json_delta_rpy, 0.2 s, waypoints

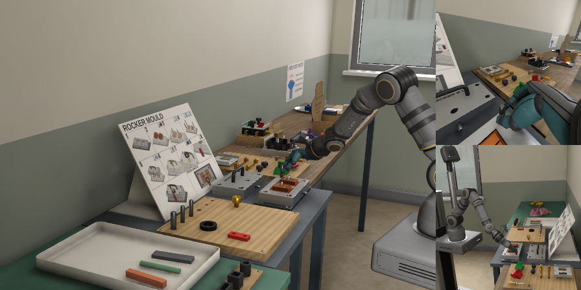R 607 -101 48, 51 44 -74, 65 -76 0, 7, tips 12 24 105, 13 50 106, 6 37 53. Base. Camera -260 1368 557, 60 -76 -25, -78 -62 2

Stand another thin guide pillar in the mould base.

{"arm": {"position": {"x": 0.1, "y": 0.0, "z": 0.0}, "grip": 0.19, "thumb": {"thumb_x": 0.0, "thumb_y": -3.7, "thumb_z": 0.0}, "index": {"index_x": -0.7, "index_y": 8.1, "index_z": -1.0}, "middle": {"middle_x": 0.0, "middle_y": -1.0, "middle_z": 4.2}}, "base": {"forward": 0.0, "left": -0.2, "turn_left": 0.0}}
